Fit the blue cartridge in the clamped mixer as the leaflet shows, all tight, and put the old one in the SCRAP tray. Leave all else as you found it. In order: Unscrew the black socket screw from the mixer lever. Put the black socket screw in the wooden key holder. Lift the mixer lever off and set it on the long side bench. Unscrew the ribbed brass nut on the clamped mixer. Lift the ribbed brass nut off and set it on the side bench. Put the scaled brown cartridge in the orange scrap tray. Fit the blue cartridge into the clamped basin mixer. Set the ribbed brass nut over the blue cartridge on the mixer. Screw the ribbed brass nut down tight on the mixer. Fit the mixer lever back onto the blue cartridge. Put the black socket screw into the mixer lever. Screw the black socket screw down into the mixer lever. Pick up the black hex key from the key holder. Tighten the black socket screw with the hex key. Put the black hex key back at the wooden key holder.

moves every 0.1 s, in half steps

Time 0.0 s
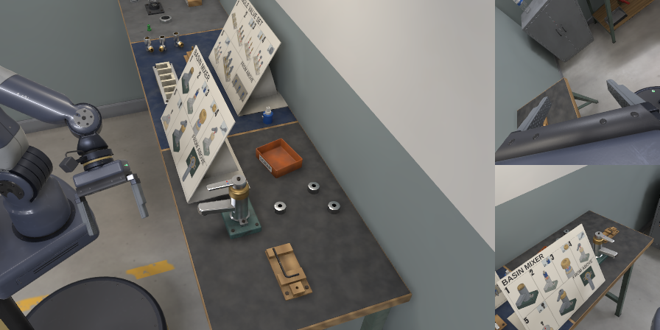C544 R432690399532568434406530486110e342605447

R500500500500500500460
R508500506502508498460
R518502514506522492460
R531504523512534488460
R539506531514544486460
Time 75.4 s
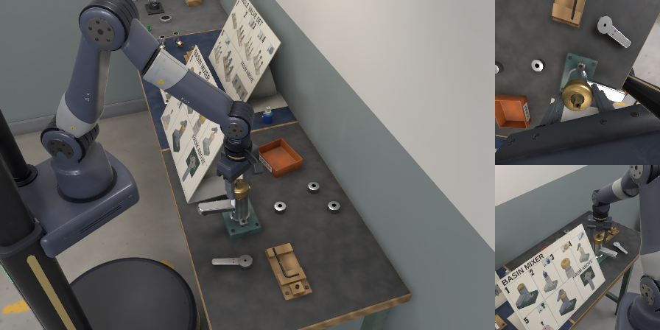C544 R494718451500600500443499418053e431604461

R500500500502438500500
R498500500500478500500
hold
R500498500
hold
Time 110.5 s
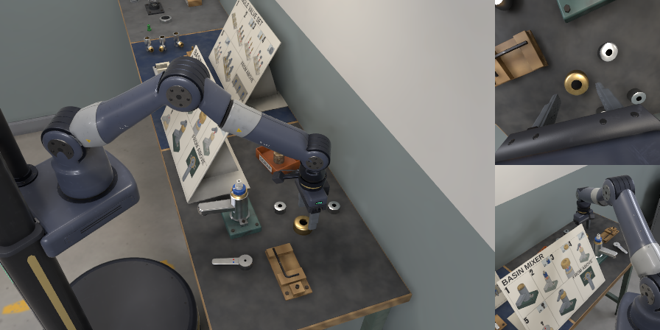C544 R540737444500600500476500597070e466638456

R488532498
R488536498
R494530498
R496528500
R498524500500500500460
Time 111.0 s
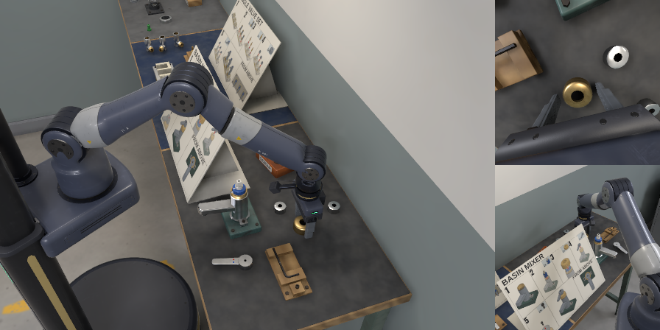C544 R538746444500600500476500597070e467641455

R498514500500502500460
R498504500500502500460
R498498500500500500460
R498498500500500500490
R498498500500500500490
R498498500500500500490
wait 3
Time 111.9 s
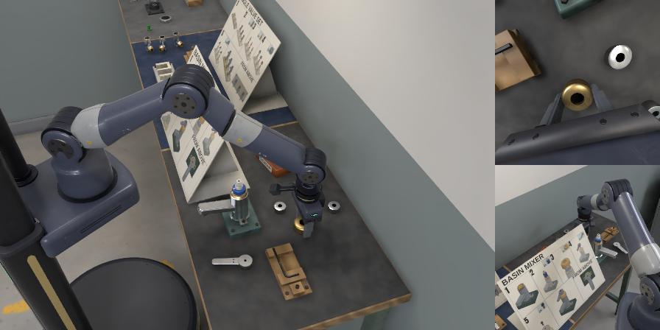C544 R538748443500600500477500597053e468642455

R498476500
R498454500
R498444500
R498442500
R496442500
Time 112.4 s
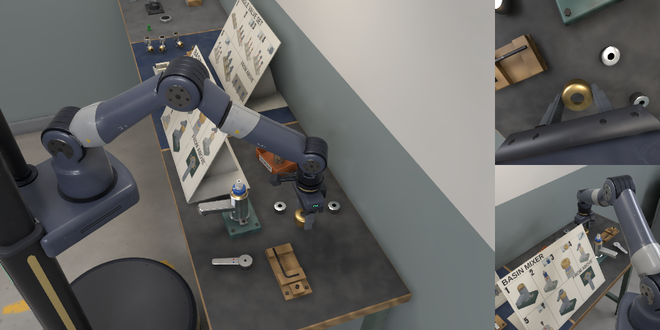C544 R538739443500600500477500597053e465637455

R496442502500498500500
R492444502500494500500
R486446504500488500500
R480446505500480500500
R472448507500472500500
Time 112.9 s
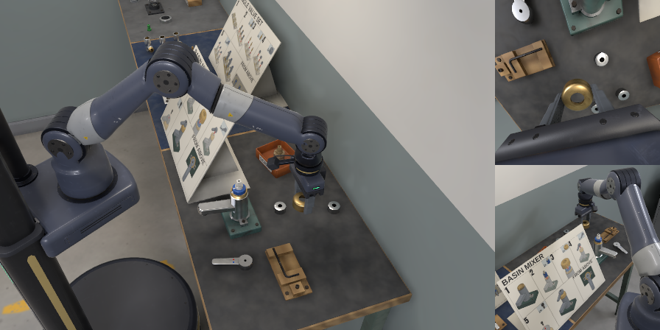C544 R535723444500600500468500595053e459628456

R460450509500460500500
R448450513500446500500
R438452516500434500500
R432458518500428500500
R428464518500426500500
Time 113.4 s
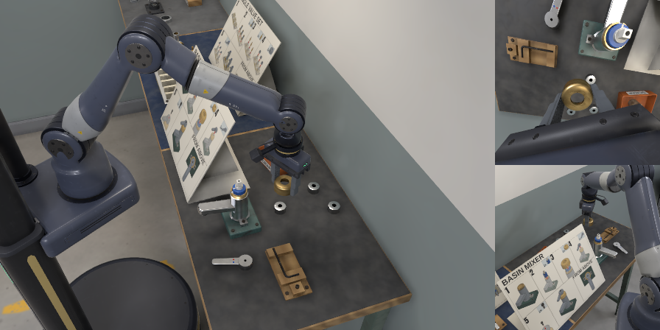C544 R523711447500600500430500571053e446614459

R428468518500424500500
R430470518500424500500
R428472518500422502500
R430474516500424502500
R432474516500424500500
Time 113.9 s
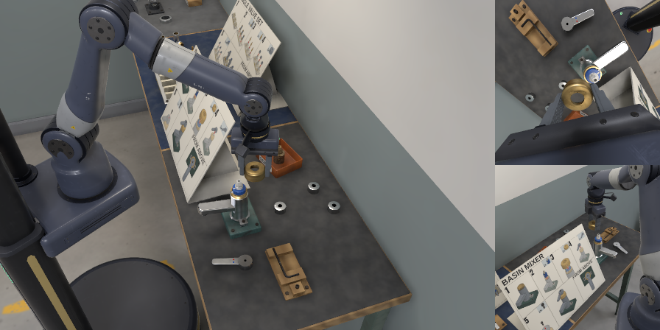C544 R504703451500600500400500507053e429602462

R434478516500426500500
R440486516500426500500
R450500513500424500500
R462516509500426500500
R480530505500438500500
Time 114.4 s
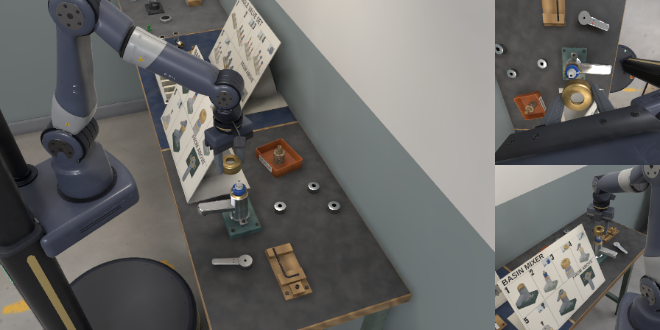C544 R488701455500600500423500436053e417597464

R494536502500454500500
R500524500500476500500
R500508500500490500500
hold
hold
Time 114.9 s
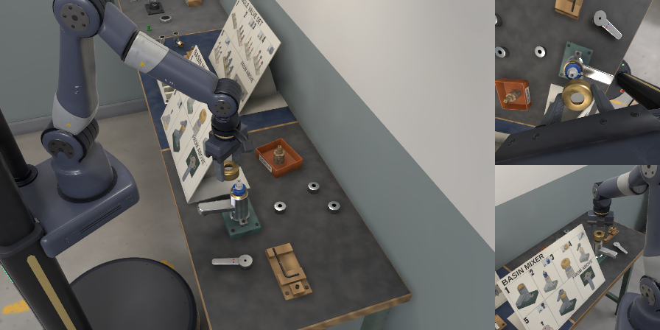C544 R487706456500600500440500420053e419598464

hold
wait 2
R512504490
R525510479
R529514475
R525514479
